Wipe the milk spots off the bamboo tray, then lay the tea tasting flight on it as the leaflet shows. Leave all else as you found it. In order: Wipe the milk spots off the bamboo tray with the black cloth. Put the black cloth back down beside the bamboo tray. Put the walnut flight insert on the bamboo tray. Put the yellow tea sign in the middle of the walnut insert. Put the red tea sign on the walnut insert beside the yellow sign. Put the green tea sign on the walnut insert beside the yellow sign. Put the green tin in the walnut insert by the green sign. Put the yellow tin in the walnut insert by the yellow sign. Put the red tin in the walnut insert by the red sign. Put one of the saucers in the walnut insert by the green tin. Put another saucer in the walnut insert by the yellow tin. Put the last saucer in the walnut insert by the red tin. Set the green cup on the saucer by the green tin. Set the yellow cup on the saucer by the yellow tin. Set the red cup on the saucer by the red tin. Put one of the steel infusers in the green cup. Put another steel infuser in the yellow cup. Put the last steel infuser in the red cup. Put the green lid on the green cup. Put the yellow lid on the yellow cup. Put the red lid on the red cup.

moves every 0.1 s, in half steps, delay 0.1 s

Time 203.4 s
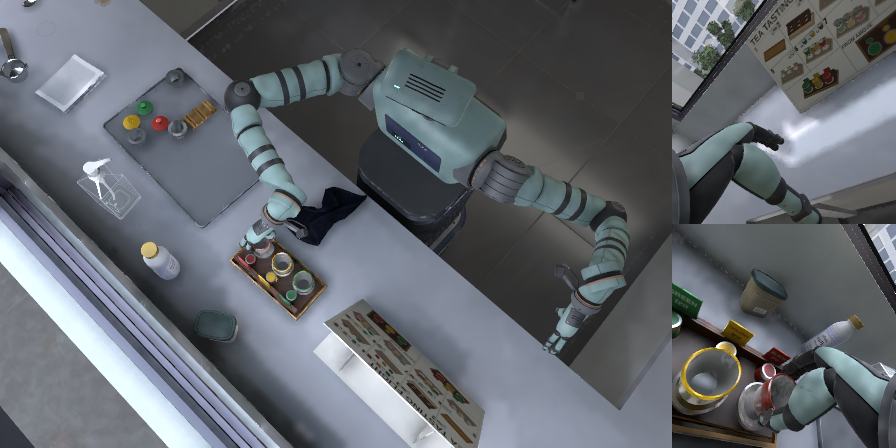C570 R458851363500600500411500455043t513510605i518564606m504567605e449800442 L639834304500600500540500592081t513510603i518411604m503411605e682831375

R502504499
R501508502
R501508502
R499508503
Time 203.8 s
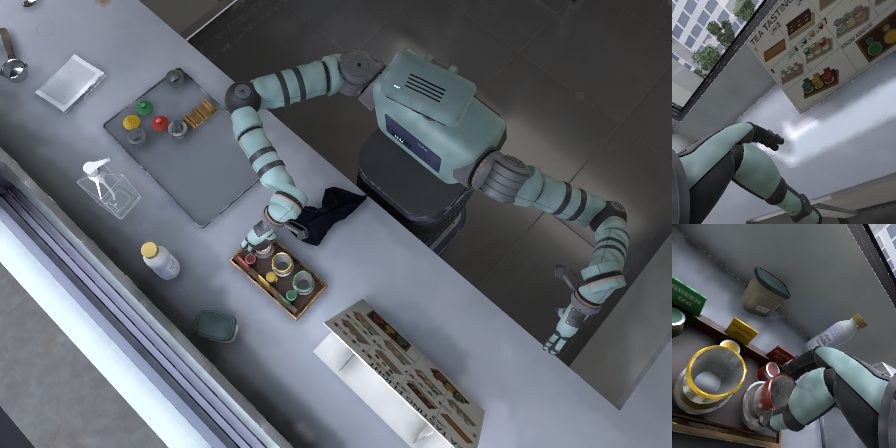C570 R459853362500600500411500455043t513510605i518564606m504567605e449801442 L639834304500600500540500592081t513510603i518411604m503411605e682831375

R499508503
R499506503
R499502503
hold
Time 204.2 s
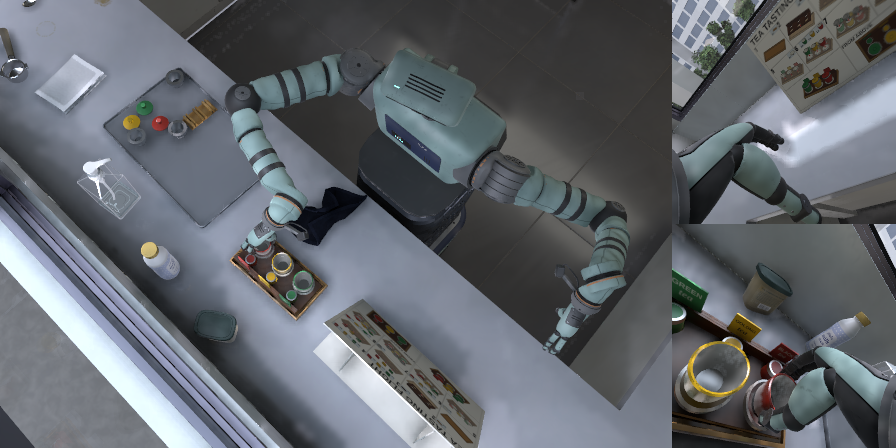C570 R459855362500600500411500455043t513510605i518564606m504567605e449802441 L639834304500600500540500592081t513510603i518411604m503411605e682831375

hold
Rt501506500i500497500m500497500
Rt500499500i500499500m500499500
R501496502i500501500m500501500
R501494502t500499500i500502500m500502500
R500482504t500499500i500503500m500503500
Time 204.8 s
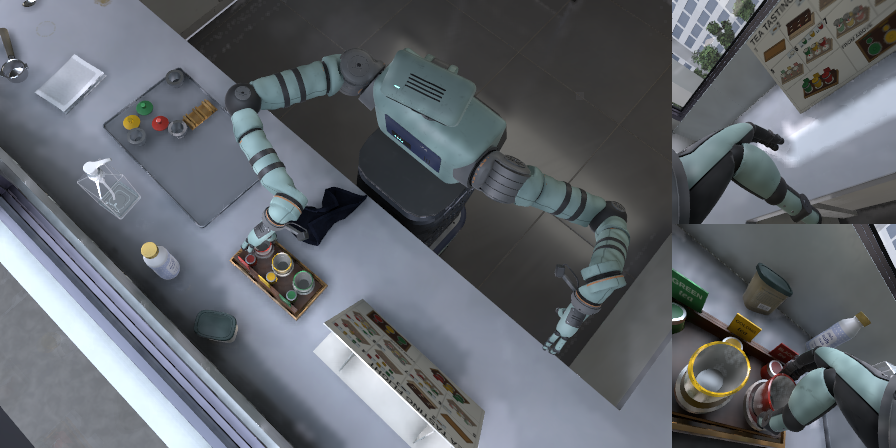C570 R459855362500600500411500455045t513508605i518565606m503567606e449802441 L639834304500600500540500592081t513510603i518411604m503411605e682831375

R500470504t500498500i500503500m500503500
R501462502t500492500i500510500m500508500
R499460505t500497500i500505500m500503500
R489468521t500493500i500508500m500507500
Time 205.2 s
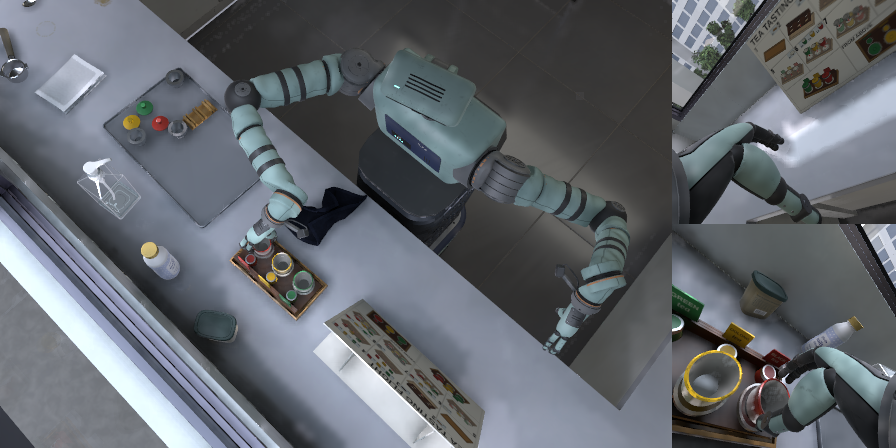C570 R459850362500600500411500455052t513506605i518570606m503571606e449799442 L639834304500600500540500592081t513510603i518411604m503411605e682831375

R479478543i500506500m500505500
R466488567
R456494585i500503499
R450498596
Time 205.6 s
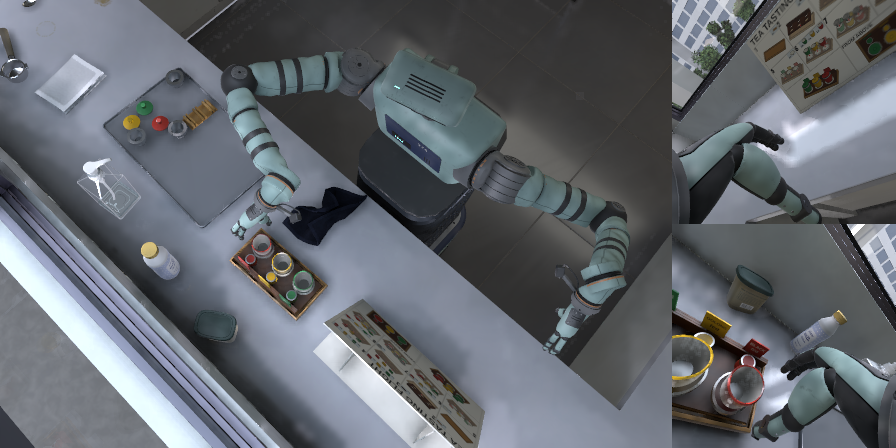C570 R453845373500600500411500455067t513499605i518579606m503578606e447796451 L639834304500600500540500592081t513510603i518411604m503411605e682831375

R450500598t500501500
R450500596502502499500
R450500596
R450500596
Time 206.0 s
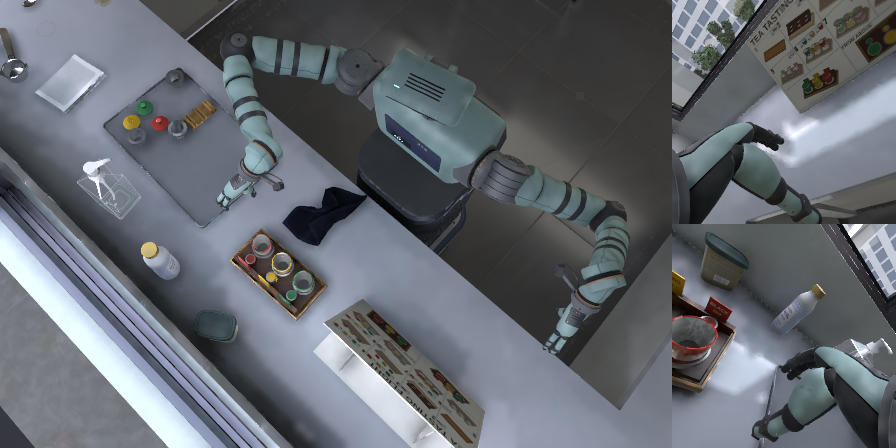C570 R443845391500600499411499455067t513500605i518579605m503579606e445796475 L639834304500600500540500592081t513510603i518411604m503411605e682831375

R450498596
R451498597
R450500598
R450500596
